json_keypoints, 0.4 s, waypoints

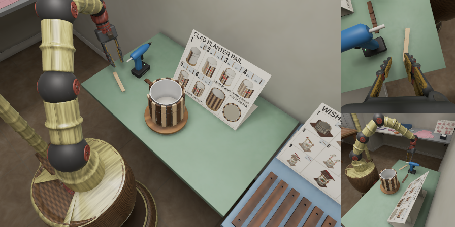R 504 380 92, -5 -32 -95, -98 22 -2, 40. Base. Camera 23 -472 1001, 40 38 -83, 69 -72 0
{"arm": {"points": [510.4, 417.8, 205.2, 533.3, 373.2, 92.0, 474.5, 386.2, 91.1]}, "base": [0.0, 0.0, 0.000]}

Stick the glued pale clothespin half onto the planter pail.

{"arm": {"points": [479.0, 384.7, 176.2, 503.5, 369.6, 56.5, 450.9, 388.0, 56.3]}, "base": [-0.1, 0.1, 0.000]}
